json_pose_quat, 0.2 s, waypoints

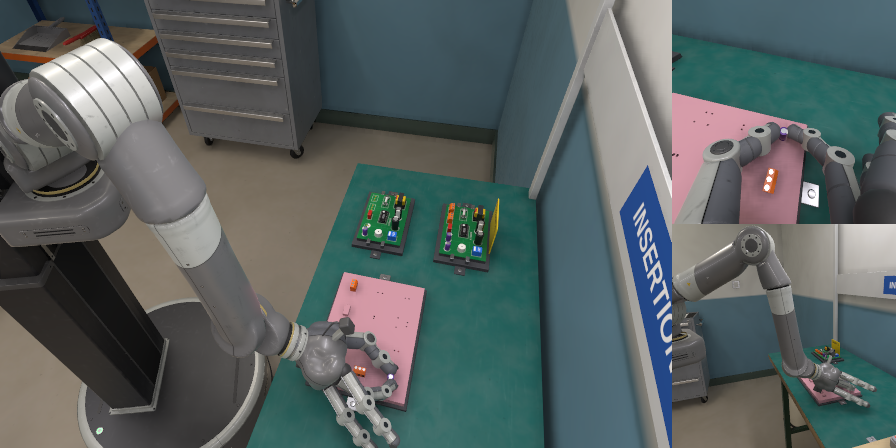R 625 -337 43, 83 -16 -53, -16 -99 5, 7, tips 0 -17 176, 30 120 160, 0 14 178, -30 120 160. Camera 539 -675 811, 2 69 -73, 100 -8 -4
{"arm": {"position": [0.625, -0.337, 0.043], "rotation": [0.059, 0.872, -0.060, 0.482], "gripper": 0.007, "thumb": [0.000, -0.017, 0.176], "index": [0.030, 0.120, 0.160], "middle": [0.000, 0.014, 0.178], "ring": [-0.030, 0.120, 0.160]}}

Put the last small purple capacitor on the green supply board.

{"arm": {"gripper": 0.000, "thumb": [0.000, -0.007, 0.172], "index": [0.030, 0.123, 0.158], "middle": [0.000, -0.001, 0.172], "ring": [-0.030, 0.122, 0.159]}}
